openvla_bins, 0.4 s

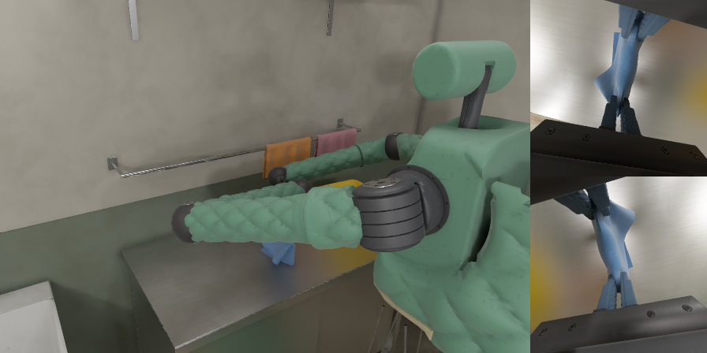R 36 203 1625, -9 95 28, -83 9 -55, 9. L 97 240 1545, -17 91 38, 83 -7 55, 9. Base. Camera 948, 3 -92 -40

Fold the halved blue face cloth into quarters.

147 138 146 110 117 153 13 147 139 146 110 117 152 13 128 128 128
